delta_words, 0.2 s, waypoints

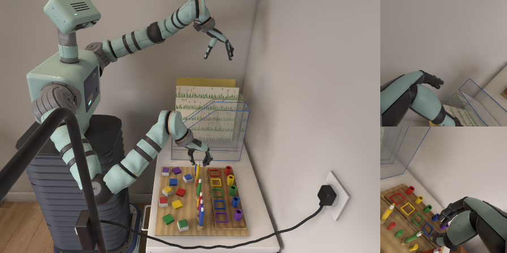R 61 598 696, 4 100 0, 100 -4 3, 25, tips 13 20 105, 20 58 106, 5 59 105. L 128 310 1006, 0 100 0, -100 0 -3, 81, tips 13 10 103, 18 -89 104, 3 -90 105. Camera 799, 3 54 84, 100 -5 0

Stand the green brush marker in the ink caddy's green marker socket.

R right 8 down 21 tipaway 0 open 1t500500500i500500500m500500500 L right 0
